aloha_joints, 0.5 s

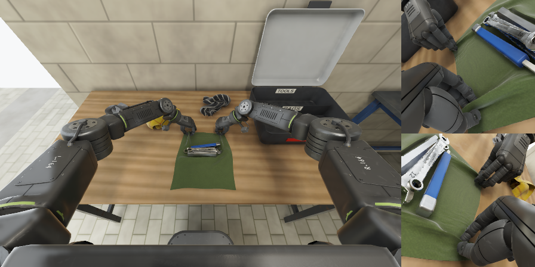R joints 71 27 -98 58 121 -46 -68, 587 -102 12, 1 1 -100, 17 99 1, 0, tips 12 35 103, 14 47 105, 5 38 53, -9 36 47, -18 36 43. L joints 69 20 -93 52 118 -50 -69, 589 61 12, 0 0 -100, -11 99 0, 6, tips 13 -32 102, 19 -51 104, 5 -51 104, -8 -34 50, -18 -33 45. Torso joints 761. Base. Head 0 52. Camera 128 0 604, 61 0 -79, 0 -100 0
[1.209, 0.351, -1.631, 0.907, 2.053, -0.871, -1.206, 0.08, 0.013, -0.032, 0.102, 0.019, -0.051, 0.104, 0.005, -0.051, 0.104, -0.008, -0.034, 0.050, -0.018, -0.033, 0.045, 1.241, 0.468, -1.707, 1.008, 2.118, -0.803, -1.195, 0.00, 0.012, 0.035, 0.103, 0.014, 0.047, 0.105, 0.005, 0.038, 0.053, -0.009, 0.036, 0.047, -0.018, 0.036, 0.043, 0.761, 0.000, 0.000, 0.000, 0.000, 0.907]

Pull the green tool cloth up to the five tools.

[1.208, 0.343, -1.634, 0.895, 2.048, -0.874, -1.205, 0.13, 0.013, -0.031, 0.103, 0.020, -0.052, 0.105, 0.005, -0.051, 0.105, -0.008, -0.034, 0.055, -0.018, -0.032, 0.049, 1.236, 0.463, -1.707, 0.996, 2.119, -0.806, -1.201, 0.00, 0.014, 0.047, 0.098, 0.016, 0.035, 0.100, 0.005, 0.037, 0.053, -0.009, 0.036, 0.047, -0.018, 0.036, 0.043, 0.760, 0.000, 0.000, 0.000, 0.001, 0.907]
